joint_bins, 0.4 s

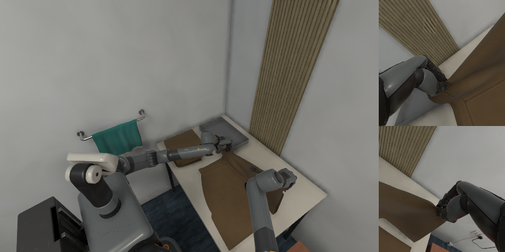R joints 56 64 -53 103 39 -66 63, 704 -237 263, 21 -3 -98, 97 -11 22, 0, tips 16 36 123, 24 52 125, 6 51 125, -13 48 121. L joints 42 29 -34 84 19 -60 37, 742 136 156, 22 -3 -97, -97 11 -23, 0, tips 17 -36 124, 24 -52 125, 6 -50 124, -13 -48 121. Torso joints 588. Base. Camera 130 -390 1034, 41 65 -64, 80 -59 -8

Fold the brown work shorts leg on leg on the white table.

102 151 133 174 97 128 158 0 128 128 128 128 128 128 128 128 128 128 128 128 101 138 131 163 110 138 135 0 128 128 128 128 128 128 128 128 128 128 128 128 127 128 128 128
